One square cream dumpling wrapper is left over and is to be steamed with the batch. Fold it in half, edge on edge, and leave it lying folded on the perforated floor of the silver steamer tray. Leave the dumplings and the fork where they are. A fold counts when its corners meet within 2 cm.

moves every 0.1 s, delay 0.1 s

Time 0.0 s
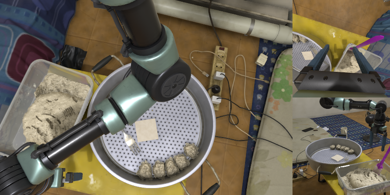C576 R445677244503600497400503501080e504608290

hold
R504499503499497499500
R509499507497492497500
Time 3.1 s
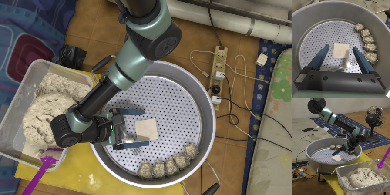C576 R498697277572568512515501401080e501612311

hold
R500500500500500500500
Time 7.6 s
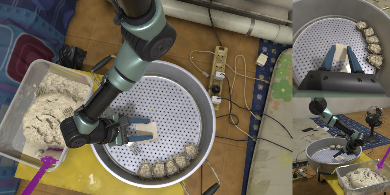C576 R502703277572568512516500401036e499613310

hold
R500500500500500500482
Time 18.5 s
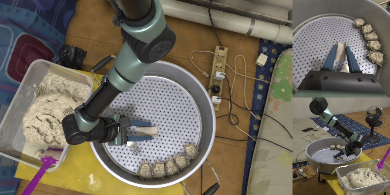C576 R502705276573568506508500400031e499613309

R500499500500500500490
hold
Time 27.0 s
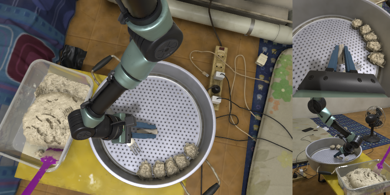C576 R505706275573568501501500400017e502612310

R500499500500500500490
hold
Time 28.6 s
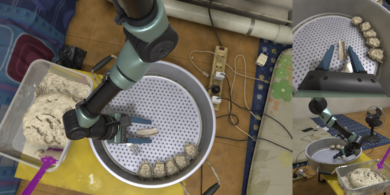C576 R501706275572569501501500400047e500613310

R493502500
R499500500500500501500
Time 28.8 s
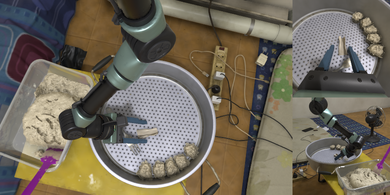C576 R498707275570571501501500400047e498613310

hold
hold
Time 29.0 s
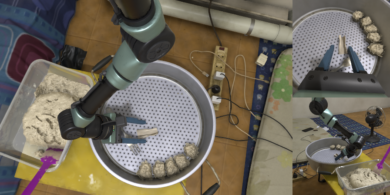C576 R497707275570572501501500400047e499613310

R500500498500493500494
R500500497500487500482
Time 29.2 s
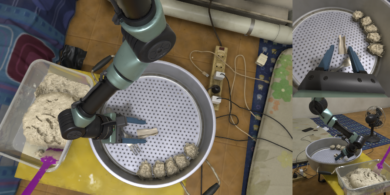C576 R497707275570572501501500400047e499613310

R500500498500491500500
hold
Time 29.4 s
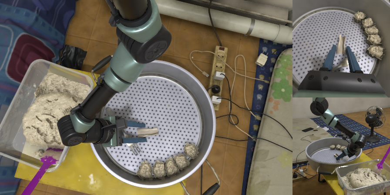C576 R497707274569572508511500401029e496614310

R500499499
R500498499500500500490
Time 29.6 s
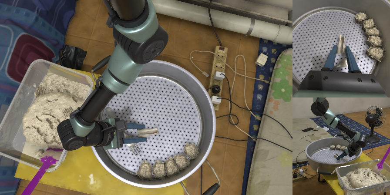C576 R497707274569572509513500401029e495614309

R501497499500500500490
R501498499500500500497
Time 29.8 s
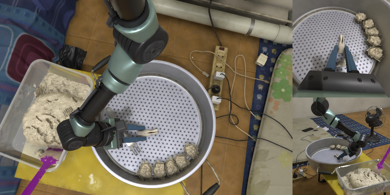C576 R497707274569572509513500401019e495614309

R500499500
R499499500
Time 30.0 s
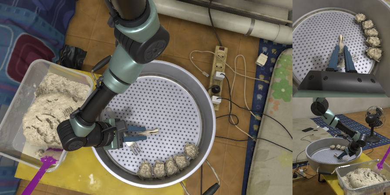C576 R498706274569572509513500401016e496614310

R500499500
hold
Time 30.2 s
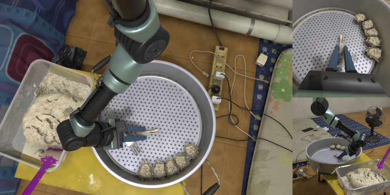C576 R497706274569572509513500401016e496614310

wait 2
R500499500
R500499500500500499492
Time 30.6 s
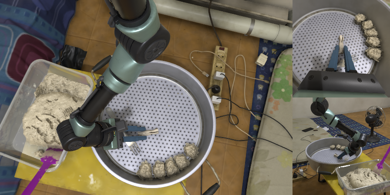C576 R498706274569572509513500401016e496614310

R500499500500500499492
R499499500500500500494
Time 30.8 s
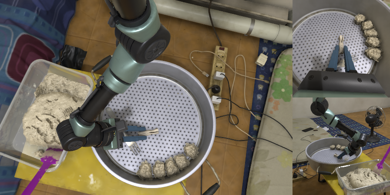C576 R498706274569571509513500401012e496614310

hold
hold
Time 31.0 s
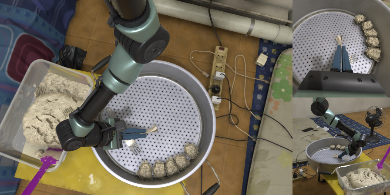C576 R497705274569571509513500401003e496614310

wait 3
R502500498
R503500497500500499529
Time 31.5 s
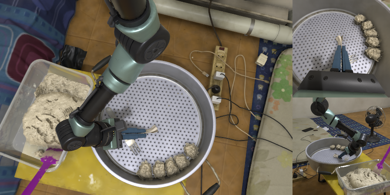C576 R497705274569571509513500401003e496614310

R503500497
R502500496500500499500
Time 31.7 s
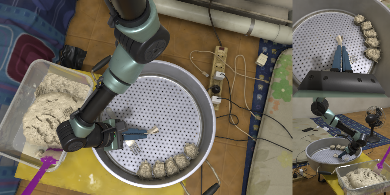C576 R498705273570571509513500401005e496614309

R504499493
R505497491500500499500
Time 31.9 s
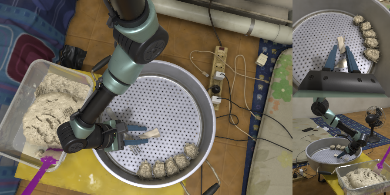C576 R499705272570571509513500401032e495614309

R505497489500500498500
R504497488
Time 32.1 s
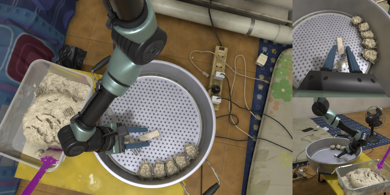C576 R500705271571570509513500401032e494614309

R502497488e497500495
R502497490
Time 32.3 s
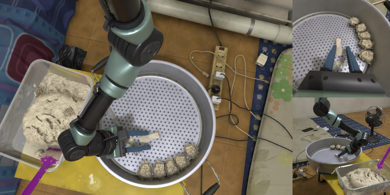C576 R501704268572569510513500401032e493614308

R501498494
hold
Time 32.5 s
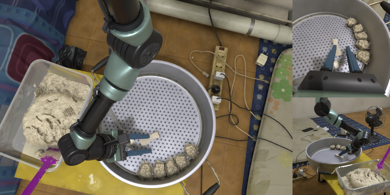C576 R501703266572569510513500401032e492614307

R500500499500500500500
R500500500
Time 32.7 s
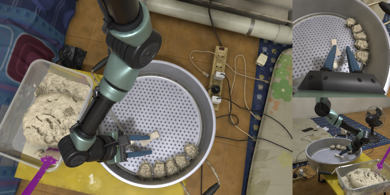C576 R501703265572569510513500401032e492614307

hold
R502498502500498500468
R506494507500493499500
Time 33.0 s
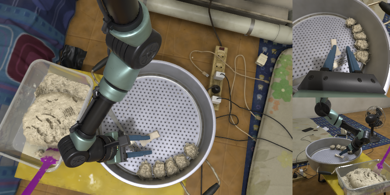C576 R501703265572569510513500401032e492614307

R511491513500488499500
R514494517500486499500
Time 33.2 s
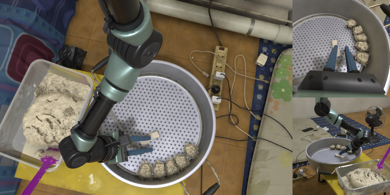C576 R502702266571569513518500402016e493614307

R513499516501487500500
R509503511501493500500
